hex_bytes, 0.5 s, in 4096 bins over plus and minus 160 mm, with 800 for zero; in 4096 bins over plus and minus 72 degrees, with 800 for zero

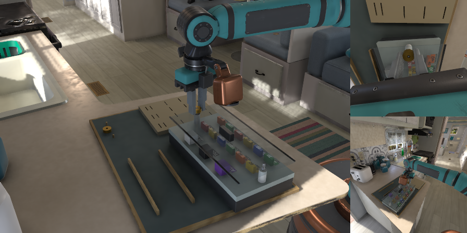R 46 501 881, 0 100 0, 79 0 61, 23. Camera 608, -1 51 86, 100 3 0

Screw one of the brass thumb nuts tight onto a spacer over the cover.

7FD8027F67FA7FADDCFFF
